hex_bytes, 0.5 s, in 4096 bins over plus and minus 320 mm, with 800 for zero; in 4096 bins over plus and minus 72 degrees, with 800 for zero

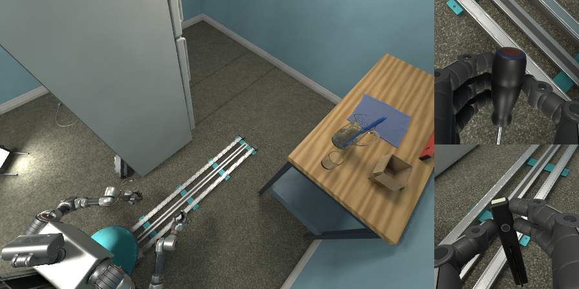R -229 1510 188, 17 48 86, 98 0 -20, 14, tips 0 -18 144, 23 11 146, 0 14 146, -23 86 142. L -613 1576 323, 61 79 -3, -6 1 -100, 26, tips 0 23 145, 23 -20 147, 0 -21 146, -23 -20 146. Base. Camera 1855, 3 88 48, 100 -3 0

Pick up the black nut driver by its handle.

800800800800800800FFF8008008008008008008008008008008008009777A0749A2D97F5CFE7D800800800800800800800800800800800800800800800
